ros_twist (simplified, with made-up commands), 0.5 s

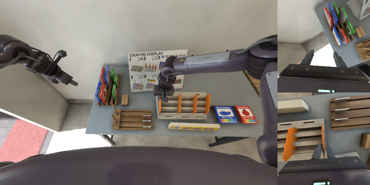R 486 -139 132, 1 0 -100, 2 100 0, 18. L 516 380 278, 35 1 -94, -50 -85 -19, 66. Base. Head 0 57. Camera 124 4 769, 54 0 -84, 0 -100 0

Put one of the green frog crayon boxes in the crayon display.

right_twist: {linear: {x: 0.008, y: -0.077, z: 0.102}, angular: {x: 0.13, y: 0.04, z: -0.76}}
right_gripper: {position: 0.018}
left_twist: {linear: {x: 0.066, y: -0.199, z: -0.135}, angular: {x: -0.09, y: 0.35, z: 0.52}}
left_gripper: {position: 0.021}
cmd_vel: {linear: {x: 0.000, y: 0.000}, angular: {z: 0.000}}
head: {pan: 0.00, tilt: 0.00}
